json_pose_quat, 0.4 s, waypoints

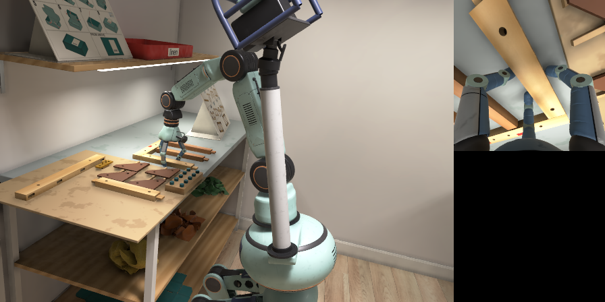R 421 -143 15, 0 1 -100, 86 51 0, 55, tips 0 -34 146, 34 19 147, -29 15 146. Base. Camera -146 1157 534, 23 -92 -31, -95 -28 12
{"arm": {"position": [0.421, -0.143, 0.015], "rotation": [0.002, -0.494, -0.870, -0.002], "gripper": 0.055, "thumb": [0.000, -0.034, 0.146], "index": [0.034, 0.019, 0.147], "middle": [-0.029, 0.015, 0.146]}, "base": [0.000, 0.000, 0.000]}

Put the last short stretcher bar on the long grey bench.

{"arm": {"gripper": 0.069, "thumb": [0.000, -0.042, 0.146], "index": [0.037, 0.021, 0.146], "middle": [-0.036, 0.021, 0.146]}}
